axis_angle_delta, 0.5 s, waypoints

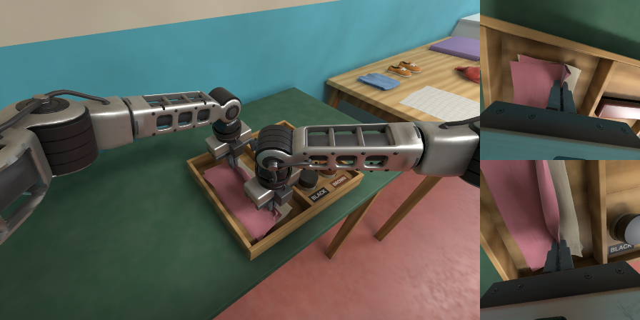R 429 -73 38, 15 -8 -99, 56 -82 15, 4. L 571 23 36, 15 -7 -99, 56 -82 15, 2. Base. Camera 123 0 479, 72 0 -69, 1 -100 0

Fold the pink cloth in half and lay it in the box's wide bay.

right position: 0.0 0.0 0.1; rotation: -0.70 -0.72 -0.03 0.1; gripper: 2.4
left position: -0.1 0.0 0.0; rotation: -0.82 -0.57 -0.06 0.1; gripper: 2.6
base: 0.0 0.0 0.0
